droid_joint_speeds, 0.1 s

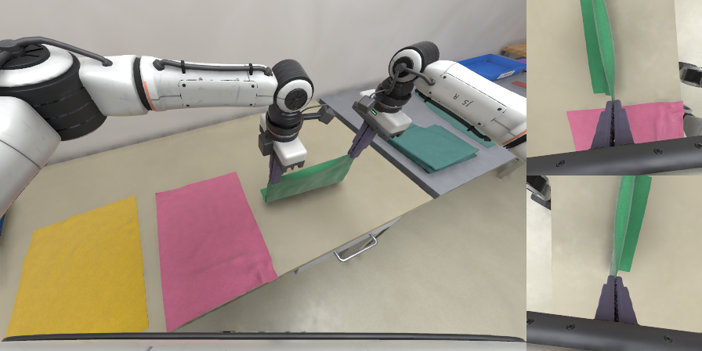R joints 77 41 -69 78 -104 94 -78, 573 -273 972, 10 4 -99, 92 37 11, 2. L joints 96 4 -99 81 91 -84 9, 475 -31 973, 10 4 -99, -92 -37 -11, 3. Torso joints 409. Base. Head 0 50. Camera 147 0 1373, 64 0 -77, 0 -100 0

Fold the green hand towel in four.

[0.23, -0.24, 0.03, -0.35, -0.02, 0.06, -0.15, 0.99, 0.15, 0.00, 0.11, -0.22, 0.05, -0.17, -0.20, 0.97, 0.000, 0.000, 0.000, 0.00, 0.00, 0.00]
